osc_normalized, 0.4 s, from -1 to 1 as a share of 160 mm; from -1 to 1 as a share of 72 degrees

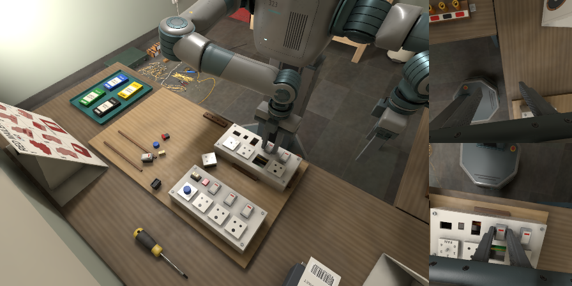R 457 165 76, 0 0 -100, 0 100 0, 30. L 363 417 167, 0 0 -100, 100 0 0, 90. Base. Camera 950 320 727, -48 -39 -79, -60 80 -3

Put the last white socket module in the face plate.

[0.018, -0.020, 0.120, 0.000, 0.000, 0.014, 0.52, 0.000, 0.000, 0.000, 0.000, 0.000, 0.000, -0.40, 0.000, 0.000, 0.000]
